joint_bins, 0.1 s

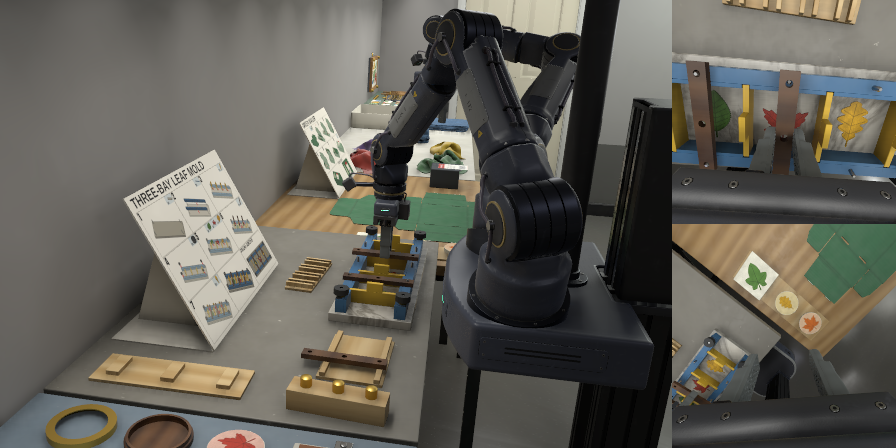R joints -57 -37 -67 88 -55 99 25, 242 -562 312, 0 0 -100, -71 -71 0, 57. L joints -68 63 -17 92 6 43 51, 307 -176 81, 0 1 -100, -3 -100 -1, 19. Torso joints 590. Base. Camera 187 1147 570, 16 -94 -31, -98 -18 3

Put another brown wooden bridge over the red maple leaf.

128 128 128 128 128 128 128 132 128 128 128 128 128 128 128 0 128 128 128 128
